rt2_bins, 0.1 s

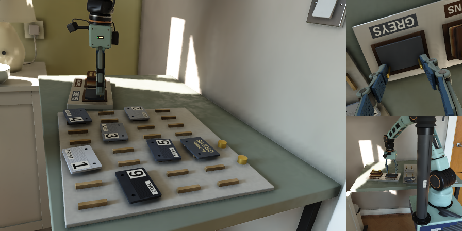R 458 256 53, 1 1 -100, 29 96 1, 64. Base. Camera 195 -588 319, 50 78 -37, 86 -50 11

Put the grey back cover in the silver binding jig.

0 128 128 129 128 128 128 148 128 128 128
